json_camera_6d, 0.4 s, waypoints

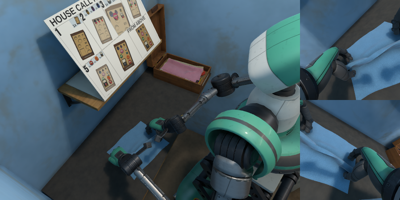R 22 182 1019, -6 67 74, -70 -55 45, 50, tips 15 14 124, 24 79 125, 6 79 125, -10 40 66, -21 39 59. L -123 283 938, 4 58 81, 71 56 -43, 37, tips 15 -21 124, 24 -73 125, 6 -73 125, -10 -40 66, -21 -39 60. Base. Camera 912, -3 -65 -76
{"right": {"position": [0.022, 0.182, 1.019], "rotation": [-0.712, 0.490, -0.503, -0.700, -0.553, 0.452], "gripper": 0.050, "thumb": [0.015, 0.014, 0.124], "index": [0.024, 0.079, 0.125], "middle": [0.006, 0.079, 0.125], "ring": [-0.010, 0.040, 0.066], "little": [-0.021, 0.039, 0.059]}, "left": {"position": [-0.123, 0.283, 0.938], "rotation": [0.705, -0.592, 0.391, 0.708, 0.557, -0.435], "gripper": 0.037, "thumb": [0.015, -0.021, 0.124], "index": [0.024, -0.073, 0.125], "middle": [0.006, -0.073, 0.125], "ring": [-0.010, -0.040, 0.066], "little": [-0.021, -0.039, 0.060]}, "base": [0.000, 0.000, 0.000]}

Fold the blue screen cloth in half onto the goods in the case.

{"right": {"position": [0.019, 0.180, 1.022], "rotation": [-0.709, 0.492, -0.505, -0.703, -0.551, 0.450], "gripper": 0.020, "thumb": [0.015, 0.030, 0.124], "index": [0.024, 0.062, 0.125], "middle": [0.006, 0.064, 0.125], "ring": [-0.010, 0.041, 0.066], "little": [-0.022, 0.039, 0.059]}, "left": {"position": [-0.123, 0.283, 0.938], "rotation": [0.705, -0.592, 0.391, 0.708, 0.557, -0.434], "gripper": 0.024, "thumb": [0.016, -0.031, 0.123], "index": [0.024, -0.065, 0.125], "middle": [0.006, -0.065, 0.125], "ring": [-0.010, -0.040, 0.066], "little": [-0.021, -0.039, 0.059]}, "base": [0.000, 0.000, 0.000]}
